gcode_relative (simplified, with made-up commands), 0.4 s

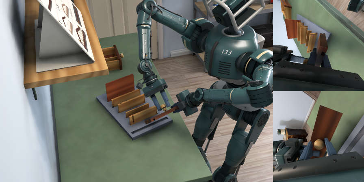R 427 -19 169, 1 70 -71, 51 -61 -60, 42. L 374 -3 139, 22 -69 -69, 0 71 -71, 16. Base. Camera 1258 1126 1281, -42 -70 -58, -83 55 -6

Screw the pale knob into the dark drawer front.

T1 G91 G1 X-0.8 Y0.2 Z0.4 A-1.5 B-12.1 C13.0 S41.5
T2 G91 G1 X0.0 Y0.0 Z0.0 A0.0 B0.0 C0.0 S0.5
